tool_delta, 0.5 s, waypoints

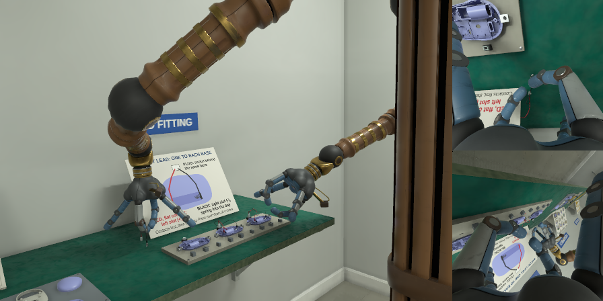R 130 350 1147, -80 55 -24, -52 -84 -16, 14, tips 0 -16 162, 142 0 161, 0 17 163, -146 0 157. L -266 397 1110, 5 100 -1, -16 0 -99, 12, tips 0 16 163, 146 0 158, 0 -16 163, -146 0 158. Base. Camera 1302, -1 13 99, 100 4 0

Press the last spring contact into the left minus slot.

R500500500500500500501t500500500i503500497m500500500r500500501 L487500541500500500500t500500500i500500500m500500500r500500500 B500500500
